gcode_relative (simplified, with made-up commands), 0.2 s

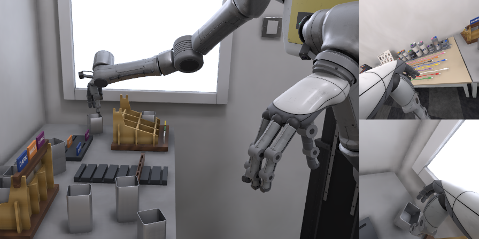R 351 -899 109, 0 0 -100, -12 -99 0, 67, tips 12 9 134, 26 92 135, 7 93 135, -11 43 71. L 445 199 322, 0 0 -100, -100 0 0, 104, tips 9 10 133, 25 -112 135, 6 -113 135, -11 -113 131. Base. Camera 852 540 560, -51 -80 -31, -85 53 4

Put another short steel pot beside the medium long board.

T1 G91 G1 X1.5 Y1.1 Z-19.6 A0.1 B0.0 C-0.5 S67.6
